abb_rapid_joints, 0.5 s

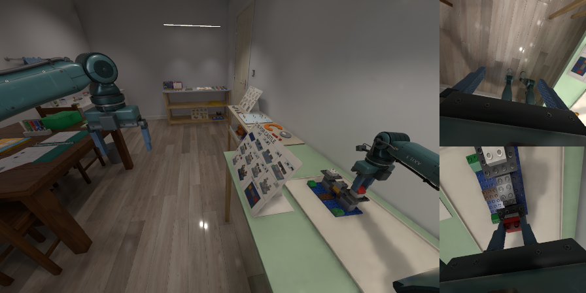R joints 59 71 -53 53 -102 90 -17, 429 -643 133, 1 0 -100, -7 -100 0, 31. L joints 108 31 -90 74 103 -103 44, 533 184 345, 0 0 -100, 0 -100 0, 110. Torso joints 398. Base. Camera 118 -16 570, 85 -16 -51, -19 -98 0
T_ROB_R: MoveAbsJ [59.4,71.2,-53.5,53.1,-101.6,89.9,-17.4], vmax, fine, tool0;
T_ROB_R: g_MoveTo 30.8;
T_ROB_L: MoveAbsJ [108.3,31.3,-89.9,74.1,102.7,-103.4,44.3], vmax, fine, tool0;
T_ROB_L: g_MoveTo 110.0;
Set_torso [397.6];
Set_base [0.0,0.0,0.0];

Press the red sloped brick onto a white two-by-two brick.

T_ROB_R: MoveAbsJ [58.1,70.5,-53.7,51.8,-101.2,88.2,-17.9], vmax, fine, tool0;
T_ROB_R: g_MoveTo 0.2;
T_ROB_L: MoveAbsJ [108.3,30.8,-90.0,73.6,102.6,-103.5,44.2], vmax, fine, tool0;
